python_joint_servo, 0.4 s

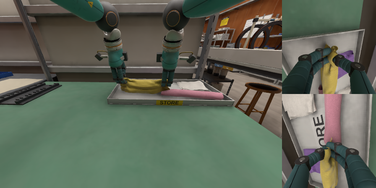R joints 100 39 -97 75 82 -63 -108, 616 -110 63, 36 -6 -93, -92 16 -36, 0, tips 0 -9 146, 12 2 146, -12 4 148. L joints 104 34 -106 64 -80 51 42, 647 83 64, 35 -7 -93, 92 -16 36, 0, tips 0 11 145, 12 -3 146, -12 -2 147. Torso joints 483. Base. Head 0 26. Camera 200 0 211, 90 0 -44, 0 -100 0
right.servo_j([1.746, 0.674, -1.687, 1.314, 1.438, -1.100, -1.885])
right.gripper.move(0.000)
right.move_thumb(0.000, -0.009, 0.146)
right.move_index(0.012, 0.002, 0.146)
right.move_middle(-0.012, 0.004, 0.148)
left.servo_j([1.823, 0.590, -1.856, 1.119, -1.394, 0.888, 0.732])
left.gripper.move(0.000)
left.move_thumb(0.000, 0.011, 0.145)
left.move_index(0.012, -0.003, 0.146)
left.move_middle(-0.012, -0.002, 0.147)
torso.move(0.483)
base.move(0.000, 0.000, 0.000)
head.move(-0.002, 0.451)

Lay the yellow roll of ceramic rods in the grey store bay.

right.servo_j([1.738, 0.681, -1.684, 1.331, 1.451, -1.109, -1.884])
right.move_thumb(0.000, 0.016, 0.132)
right.move_index(0.012, -0.015, 0.137)
right.move_middle(-0.012, -0.017, 0.137)
left.servo_j([1.819, 0.588, -1.855, 1.126, -1.381, 0.911, 0.728])
left.move_thumb(0.000, -0.011, 0.133)
left.move_index(0.012, 0.013, 0.137)
left.move_middle(-0.012, 0.017, 0.137)
